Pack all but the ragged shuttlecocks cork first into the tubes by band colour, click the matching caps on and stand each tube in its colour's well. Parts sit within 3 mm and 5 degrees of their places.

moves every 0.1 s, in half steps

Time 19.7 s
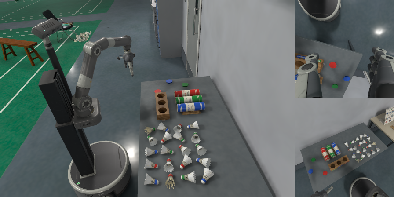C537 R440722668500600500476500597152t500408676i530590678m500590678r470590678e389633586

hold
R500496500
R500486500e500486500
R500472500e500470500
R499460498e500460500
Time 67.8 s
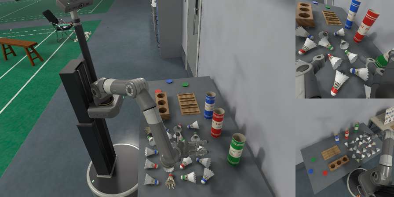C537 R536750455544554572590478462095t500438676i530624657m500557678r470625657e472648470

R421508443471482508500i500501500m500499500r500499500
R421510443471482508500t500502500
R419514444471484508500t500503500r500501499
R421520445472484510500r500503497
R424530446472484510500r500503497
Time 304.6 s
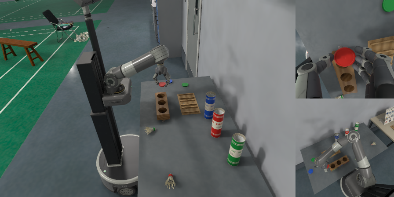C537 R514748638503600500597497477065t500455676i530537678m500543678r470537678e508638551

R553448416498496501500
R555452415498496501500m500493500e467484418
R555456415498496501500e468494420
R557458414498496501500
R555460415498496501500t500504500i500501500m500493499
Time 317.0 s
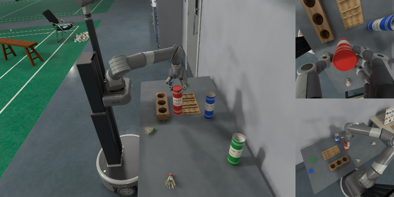C537 R533705548504600499593496463064t500455675i530531678m500542678r470529678e451623493

R412496556501512502500e452468508
R412500556501512502500
R412504556503512503500
R414510556503512503500
R425522547501512502500
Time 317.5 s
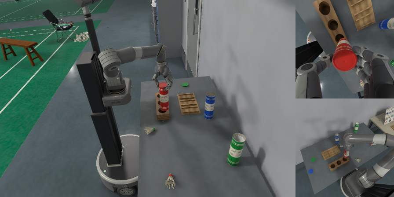C537 R509707562504600499588496453064t500455675i530531678m500542678r470529678e439615496

R454538531501510502500
R477540514503506501500
R491526505503504501500
R495510504
R499502503
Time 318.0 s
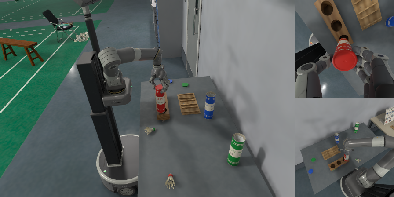C537 R504714566503600499586497449064t500455675i530531678m500542678r470529678e439614497

hold
hold
hold
hold
R507504508
R513506514
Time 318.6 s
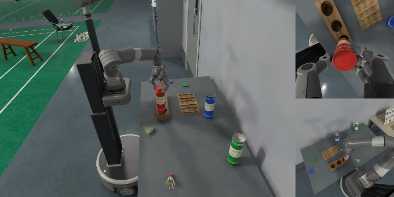C537 R505714566503600500586497449064t500455675i530531678m500542678r470529678e440614497

R514506516
R510506511
R506506504
R502506499
R500508500
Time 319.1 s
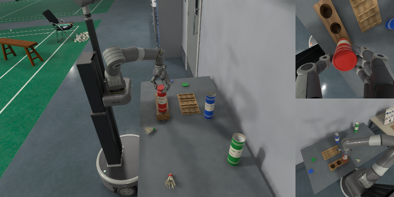C537 R508716569503600499586497449064t500455675i530531678m500542678r470529678e444613499

R498508501
R498510501
R500510500
hold
hold
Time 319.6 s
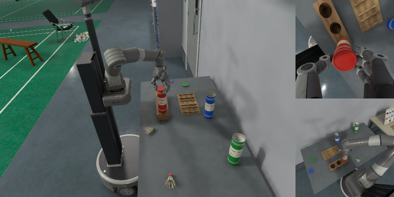C537 R508718569503600499586497449064t500455675i530531678m500542678r470529678e445614499

hold
R498516501
R498536501
R498542501499500498500
R497538499
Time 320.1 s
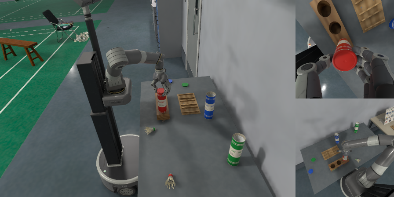C537 R507725569503600499586497449064t500455675i530531678m500542678r470529678e449615499

R496530499
R498524501
R500514500
R500506500
hold
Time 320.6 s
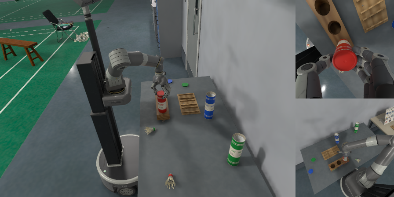C537 R507730569504600499586496449064t500456675i530531678m500542678r470529678e451617498

hold
R499506498t500510499i500494499m500495500r500495499
Rt500501500i500499500m500500501r500500501
Rt500498500i500502500m500501500r500501500
Rt500497500i500503500m500503500r500503500
Rt500497500i500504500m500504500r500504500
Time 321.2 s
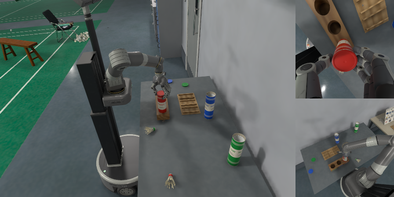C537 R507731569504600499586496449068t500453676i530533678m500544678r470531678e451617498

Rt500493500i500512500m500508500r500513500
Rt500485500i500523500m500515500r500524500
Rt500488500i500520500m500511500
Rt500494500m500505499
hold
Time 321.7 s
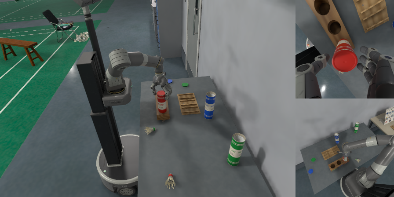C537 R507731569504600499586496449094t500441676i530555678m500558678r470554678e452617498

Rt500501500m500499500r500502500
hold
R500480500
R500446500
R503436522
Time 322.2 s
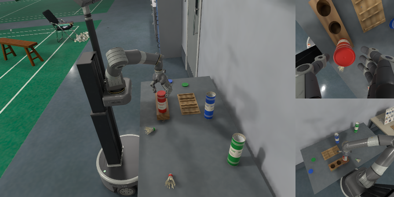C537 R507723569504600499586496448092t500441676i530556678m500557678r470556678e448615499

R512454557500502500500
R520480586
R522502598
R520514599
R519520597
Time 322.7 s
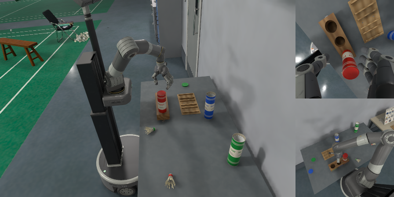C537 R512721593504600498585496448092t500441676i530556678m500557678r470556678e463608515

R520522595e591522553
R521524596e606556537
R522530600e602556549
R521532603502500499500e583540573
R520532605
